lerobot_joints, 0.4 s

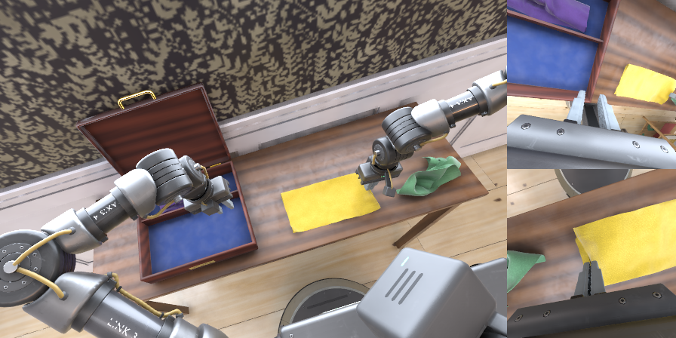R joints 112 29 -122 125 -58 3 5, 434 -195 51, 0 7 -100, 6 100 7, 2. L joints 131 44 -121 122 -61 26 -9, 448 249 191, 0 -22 -98, 3 -98 22, 24. Torso joints 608. Base. Camera 128 145 883, 51 -1 -86, -26 -95 -15
{"right_j1.pos": 111.5, "right_j2.pos": 28.9, "right_j3.pos": -122.5, "right_j4.pos": 125.0, "right_j5.pos": -57.9, "right_j6.pos": 3.2, "right_j7.pos": 5.4, "right_grip.pos": 2, "left_j1.pos": 130.6, "left_j2.pos": 43.6, "left_j3.pos": -120.9, "left_j4.pos": 122.2, "left_j5.pos": -60.5, "left_j6.pos": 26.4, "left_j7.pos": -8.8, "left_grip.pos": 22, "t1.pos": 608.0, "forward.pos": 0.0, "left.pos": 0.0, "turn_left.pos": 0.0}

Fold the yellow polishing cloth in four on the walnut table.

{"right_j1.pos": 110.2, "right_j2.pos": 27.0, "right_j3.pos": -123.5, "right_j4.pos": 124.3, "right_j5.pos": -59.2, "right_j6.pos": 1.7, "right_j7.pos": 6.2, "right_grip.pos": 23, "left_j1.pos": 130.6, "left_j2.pos": 43.7, "left_j3.pos": -120.9, "left_j4.pos": 122.3, "left_j5.pos": -60.5, "left_j6.pos": 26.3, "left_j7.pos": -8.8, "left_grip.pos": 22, "t1.pos": 608.1, "forward.pos": 0.0, "left.pos": 0.0, "turn_left.pos": 0.0}
